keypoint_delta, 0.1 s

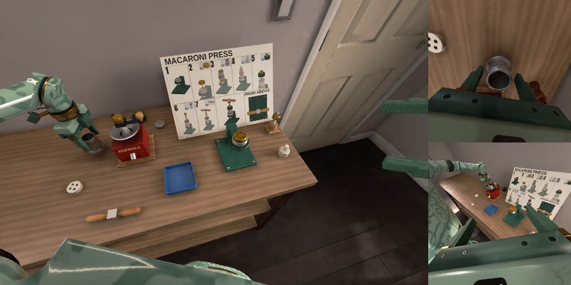R 276 199 178, -83 34 44, 44 -9 89, 110. L -444 480 393, 0 100 1, -6 -1 100, 68. Base. Camera 1382, 0 78 62, 100 0 0

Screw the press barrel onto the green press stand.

R500500500 L500500500502501465498501537 B500500500
